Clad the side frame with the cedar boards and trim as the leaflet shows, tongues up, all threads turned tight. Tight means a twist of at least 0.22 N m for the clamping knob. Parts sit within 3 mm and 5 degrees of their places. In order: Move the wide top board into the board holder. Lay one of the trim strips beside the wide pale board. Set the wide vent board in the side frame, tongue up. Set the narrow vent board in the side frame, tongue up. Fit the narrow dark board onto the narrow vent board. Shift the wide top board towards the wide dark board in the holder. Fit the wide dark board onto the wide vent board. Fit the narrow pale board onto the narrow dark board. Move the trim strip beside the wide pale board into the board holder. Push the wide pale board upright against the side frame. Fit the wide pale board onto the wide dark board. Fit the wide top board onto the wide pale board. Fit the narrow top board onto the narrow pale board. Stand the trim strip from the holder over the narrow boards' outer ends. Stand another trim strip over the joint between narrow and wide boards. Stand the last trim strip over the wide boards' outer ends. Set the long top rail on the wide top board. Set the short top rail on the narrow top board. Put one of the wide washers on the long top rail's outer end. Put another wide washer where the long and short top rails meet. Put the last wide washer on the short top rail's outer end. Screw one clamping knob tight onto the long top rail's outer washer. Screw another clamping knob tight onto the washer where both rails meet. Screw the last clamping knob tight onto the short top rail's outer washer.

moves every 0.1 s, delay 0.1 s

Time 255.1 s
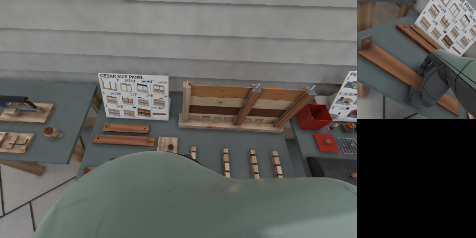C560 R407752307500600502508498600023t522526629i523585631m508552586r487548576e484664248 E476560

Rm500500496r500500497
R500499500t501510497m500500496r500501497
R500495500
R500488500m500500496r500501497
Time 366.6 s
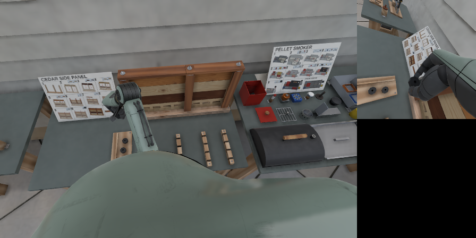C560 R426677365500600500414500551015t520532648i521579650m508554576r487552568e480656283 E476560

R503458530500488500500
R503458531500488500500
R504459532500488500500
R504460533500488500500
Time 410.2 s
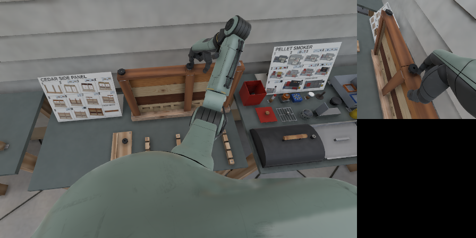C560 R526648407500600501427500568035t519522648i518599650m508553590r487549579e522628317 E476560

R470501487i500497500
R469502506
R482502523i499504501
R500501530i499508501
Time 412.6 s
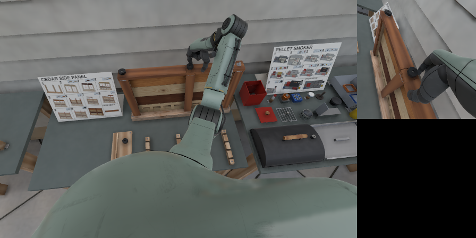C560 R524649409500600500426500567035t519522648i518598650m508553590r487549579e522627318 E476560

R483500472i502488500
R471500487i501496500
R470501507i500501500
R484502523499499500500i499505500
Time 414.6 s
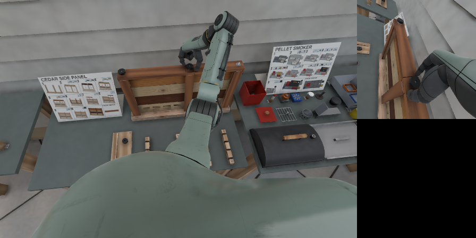C560 R514650412500600500410500544031t519522648i520590650m508553590r487549579e520619326 E476560

hold
hold
hold
hold
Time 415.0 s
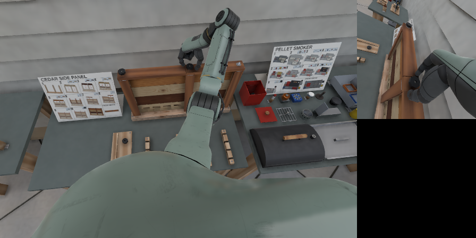C560 R514650412500600500407500538031t519522648i520590650m508553590r487549579e520618326 E476560

hold
hold
R501501500
hold
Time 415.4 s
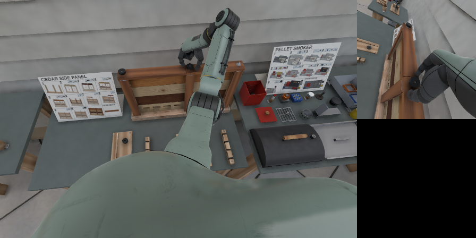C560 R514650412500600500407500538031t519522648i520590650m508553590r487549579e520618326 E476560

hold
hold
Rt501502500i500498500
R500500500500502500500t501505500i500495500
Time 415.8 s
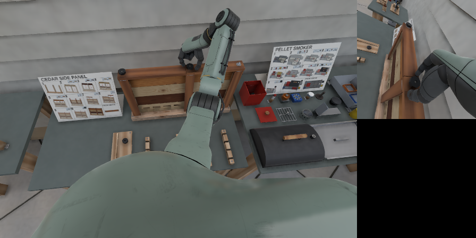C560 R514650412500600500407500538031t519522648i520590650m508553590r487549579e520618326 E476560

Rt500505500
R499499500500502500500t500504500i500495500
R499499500500503500500t500503500i500495500
R500500500t500503500i500495500
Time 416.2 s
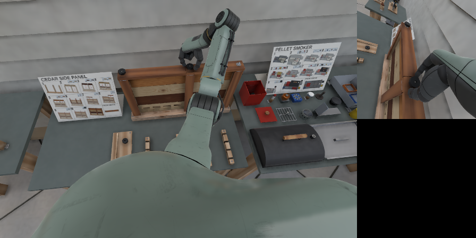C560 R514650412500600500409500542022t520527649i520584650m508553590r487549579e519619326 E476560

R500500500500502500500t500504500i500495500
R500500500500503500500t500504500i501495500
R500500500t500504500i500499500
R500500500500502500500i500495499
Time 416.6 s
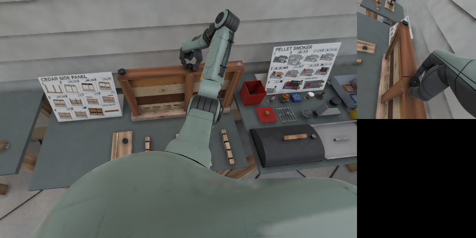C560 R514650412500600500410500544017t520530649i521581650m508553590r487549579e519620325 E476560

R500500500500503500500t501513497i502485496m500500497r500500498
R500500500500503500500t502522494i504476493m500499496r500500496
R500500500500506500500t503524493i504475492
R500500499500510500500t503525492i504474491m500500496r500500497
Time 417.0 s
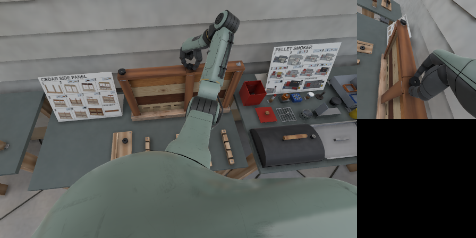C560 R514650412500600500413500550014t519532649i521579650m508552586r487549576e519622324 E476560

R500500499500512500500m500500496r500500497
R500500500500513500500m500500496r500500497
R500499500500513500500m500500496r500501497
R500500499500512500500m500500496r500501497
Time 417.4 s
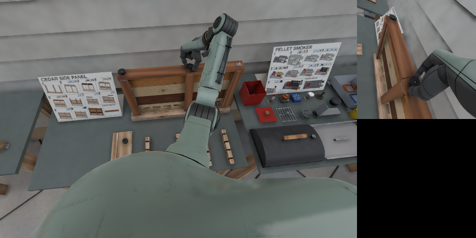C560 R514650412499600500424500565014t519532648i521579650m508552581r487549572e517627320 E476560

R500500499500517499500
R500500499500529499500m500500497r500501497
R500500499500534500500
R500500499500526500500m500501498r500501498
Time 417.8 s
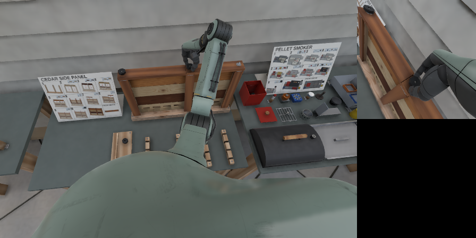C560 R514650412500600500455500589014t519533648i521579650m508553577r487550569e513634314 E476560

R500500500500517500500
R500500500500514499500
R500500499500514499500
R500500499500514500500
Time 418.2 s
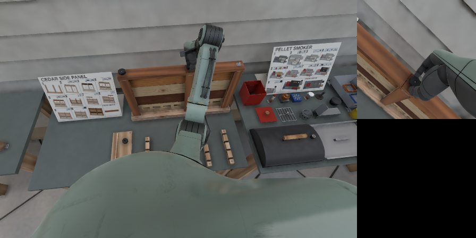C560 R514650412500600501478499597015t519532648i521579650m508553576r487551568e509638312 E476560

R500500499500518500500
R500500499499528499500
R500500499499533499500t505525493m500501499r500501499
R500500499500526500500
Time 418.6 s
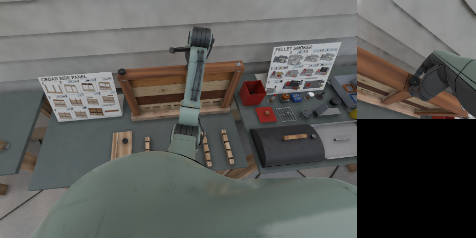C560 R514650412500600500516500599015t519532648i521579650m508554576r487551568e504640310 E476560

R500500499500518500500
R500500499500515499500
R499500499499514499500
R499500499499514500500
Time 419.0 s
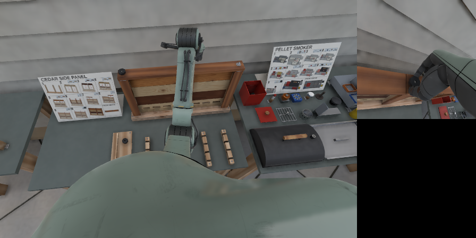C560 R514650412500600501540499592015t520532648i521579650m508554575r487552567e500640310 E476560

R499500499500514500500
R500500499500513499500
R500500499499513500500
R500500499499514500500
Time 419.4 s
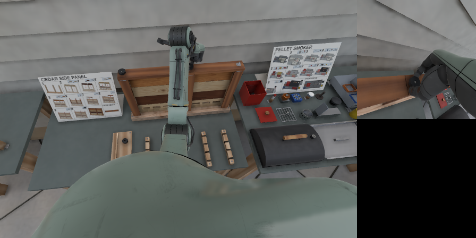C560 R514650412500600501555499583015t519532648i522579650m508554575r487552567e498640311 E476560

R500500499500515500500
R499500499500514500500
R500500499499514500500t508525492
R500500499499514500500
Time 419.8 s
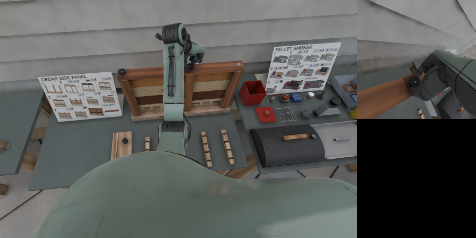C560 R514650412500600501572499570015t517532648i522579650m508554575r487552567e495638313 E476560

R499500499499515499500
R499500499499515499500
R500500499500514500500
R500500499500514500500
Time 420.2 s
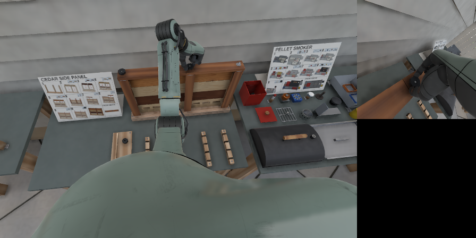C560 R514650412501600500585499553015t517532648i522579650m508554575r487552567e492635316 E476560

R500500499499513500500t510526492
R500499499500495500500
hold
hold
